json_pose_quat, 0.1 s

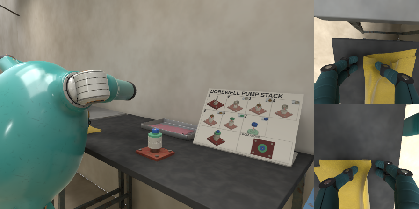R 292 185 17, 1 1 -100, -99 14 -1, 39, tips 0 -28 145, 12 28 146, -12 28 146. L 319 393 17, 1 0 -100, 99 -13 1, 39, tips 0 28 145, 12 -28 147, -12 -28 146. Base. Camera -410 -857 356, 80 59 -15, 59 -80 1
{"right": {"position": [0.292, 0.185, 0.017], "rotation": [0.006, -0.655, 0.756, -0.001], "gripper": 0.039, "thumb": [0.000, -0.028, 0.145], "index": [0.012, 0.028, 0.146], "middle": [-0.012, 0.028, 0.146]}, "left": {"position": [0.319, 0.393, 0.017], "rotation": [0.003, 0.753, 0.658, 0.002], "gripper": 0.039, "thumb": [0.000, 0.028, 0.145], "index": [0.012, -0.028, 0.147], "middle": [-0.012, -0.028, 0.146]}, "base": [0.000, 0.000, 0.000]}

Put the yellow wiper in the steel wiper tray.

{"right": {"position": [0.297, 0.184, 0.015], "rotation": [0.002, -0.657, 0.754, 0.002], "gripper": 0.018, "thumb": [0.000, -0.017, 0.145], "index": [0.012, 0.017, 0.146], "middle": [-0.012, 0.017, 0.146]}, "left": {"position": [0.318, 0.394, 0.016], "rotation": [0.000, 0.750, 0.662, -0.004], "gripper": 0.018, "thumb": [0.000, 0.017, 0.145], "index": [0.012, -0.016, 0.147], "middle": [-0.012, -0.017, 0.146]}}
